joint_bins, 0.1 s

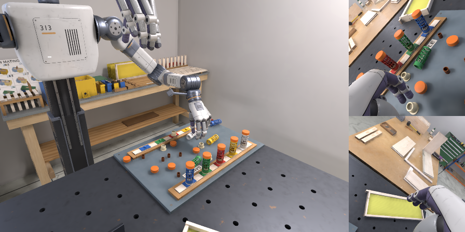R joints 112 10 -88 73 -104 85 -116, 635 31 1336, 0 0 -100, 100 0 0, 96, tips 15 -12 123, 21 106 124, 4 106 125, -13 107 122, -28 104 102. L joints 4 44 -6 103 48 -62 -6, 516 359 929, 1 1 -100, -95 31 0, 37, tips 15 -21 124, 24 -72 125, 6 -73 125, -10 -40 66, -21 -39 59. Torso joints 833. Base. Camera 1039 -214 1378, -69 59 -43, 65 76 1

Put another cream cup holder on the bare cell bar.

128 128 128 127 128 128 128 255 128 128 128 128 128 128 128 128 128 128 128 128 128 128 128 130 126 125 121 127 132 123 98 128 128 128 128 128 128 128 128 128 128 128 128 128 128 128 128 128 128 128
